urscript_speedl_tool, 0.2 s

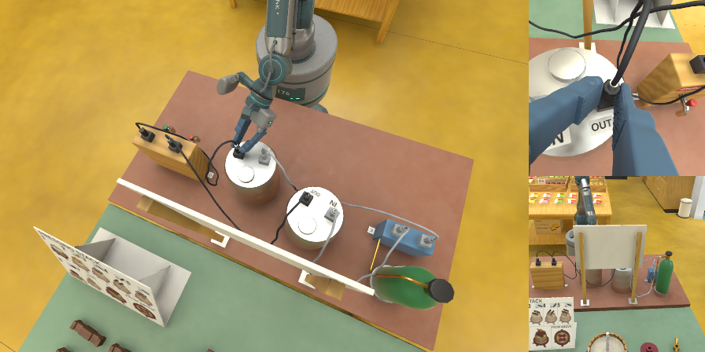R -145 723 362, -51 70 -50, -71 -2 71, 18. Base. Camera 980, -8 94 33, 100 9 0

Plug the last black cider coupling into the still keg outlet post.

speedl(in_tool([0.026, -0.002, -0.019, -0.01, 0.01, 0.00]), a=5)
rq_move(148)
set_base([0.000, 0.000, 0.00])
